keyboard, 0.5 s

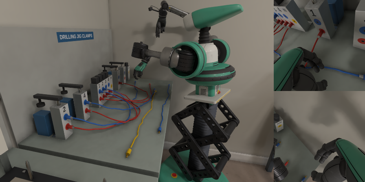R 177 32 1392, -5 96 -27, -4 26 96, 25, tips 15 27 124, 24 67 125, 6 67 125, -10 40 66, -21 39 59. L 12 371 1326, 1 97 25, 76 -17 63, 25, tips 14 -27 124, 24 -67 125, 6 -66 125, -10 -40 66, -21 -39 60. Base. Camera 1310, 0 35 94, 100 0 0

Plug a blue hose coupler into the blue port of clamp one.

R> x1 L> d5 f8 w39 k4 e19 j4
